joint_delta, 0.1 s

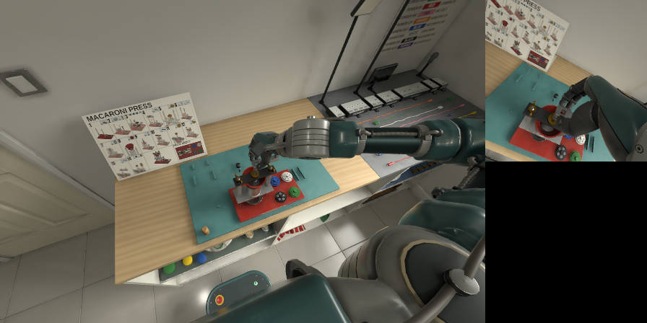R joints 81 82 -98 141 44 -56 77, 402 -184 297, 0 21 -98, 100 0 0, 16, tips 15 31 124, 23 62 125, 6 62 125, -10 43 56, -22 41 51. Torso joints 854. Base. Camera 118 -31 764, 53 -20 -82, -36 -93 0

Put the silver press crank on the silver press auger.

R497498498500492496505485t503525491i499488496m500488494r500500500l500500500 B500500500
